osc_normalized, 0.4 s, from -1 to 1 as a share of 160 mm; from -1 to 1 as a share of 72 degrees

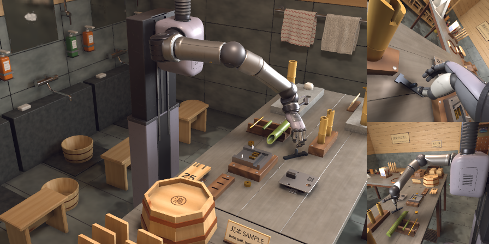R 573 0 65, 0 0 -100, 73 -68 0, 23, tips 13 22 104, 20 57 105, 5 57 105, -8 34 56. Base. Camera 1026 -1450 874, -50 74 -44, 83 56 0

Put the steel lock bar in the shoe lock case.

[0.007, 0.010, -0.099, 0.000, 0.000, 0.000, 0.43, 0.000, 0.000, 0.000, 0.000, 0.000, 0.000, 0.000, 0.000, 0.000, 0.000, 0.000, 0.000, 0.000, 0.000, 0.000]
